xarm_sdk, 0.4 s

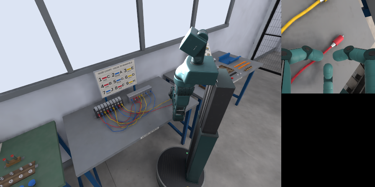R 87 -426 32, -44 -34 -83, -86 43 28, 21, tips 0 -19 136, 16 9 136, -16 9 136. Base. Camera 143 743 1030, 23 -75 -62, -97 -23 -8
arm.set_servo_cartesian([86.9, -425.8, 31.9, 161.6, -28.8, -107.2])
arm.set_gripper_position(122)
arm.move_thumb(0.0, -19.3, 136.5)
arm.move_index(16.1, 9.3, 136.4)
arm.move_middle(-16.4, 9.5, 136.4)
base.move(0.0, 0.0, 0.0)

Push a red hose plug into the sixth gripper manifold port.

arm.set_servo_cartesian([83.9, -428.1, 29.1, 161.5, -28.9, -107.2])
arm.set_gripper_position(124)
arm.move_thumb(0.0, -19.6, 136.5)
arm.move_index(16.5, 9.2, 136.5)
arm.move_middle(-16.0, 9.9, 136.5)
base.move(0.1, 0.0, 0.0)
